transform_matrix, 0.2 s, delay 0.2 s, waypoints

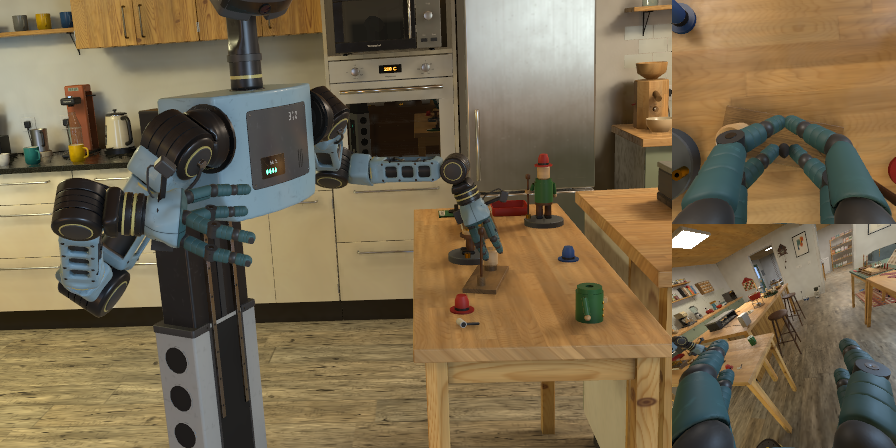R 286 -363 358, 75 64 -19, 56 -76 -33, 112, tips 19 -66 131, 19 66 131, -19 66 131, -19 -66 131. L 334 553 80, 35 12 -93, 33 -94 0, 0, tips 19 7 130, 19 -6 130, -19 -12 132, -19 12 132. Base. Camera 953 -1235 599, -49 84 -22, 87 49 -7
right matrix: 0.354 0.562 0.747 0.286 -0.139 -0.759 0.637 -0.363 0.925 -0.329 -0.190 0.358; gripper: 0.112; thumb: 0.019 -0.066 0.131; index: 0.019 0.066 0.131; middle: -0.019 0.066 0.131; ring: -0.019 -0.066 0.131
left matrix: 0.876 0.329 0.352 0.334 0.306 -0.944 0.121 0.553 0.372 0.002 -0.928 0.080; gripper: 0.000; thumb: 0.019 0.007 0.130; index: 0.019 -0.006 0.130; middle: -0.019 -0.012 0.132; ring: -0.019 0.012 0.132
base: 0.000 0.000 0.000

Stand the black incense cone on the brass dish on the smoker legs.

right matrix: 0.354 0.563 0.747 0.287 -0.139 -0.758 0.637 -0.364 0.925 -0.329 -0.190 0.358
left matrix: 0.879 0.321 0.353 0.335 0.298 -0.947 0.119 0.553 0.372 0.001 -0.928 0.082; thumb: 0.019 0.005 0.130; index: 0.019 -0.003 0.129; middle: -0.019 -0.005 0.129; ring: -0.019 0.005 0.129
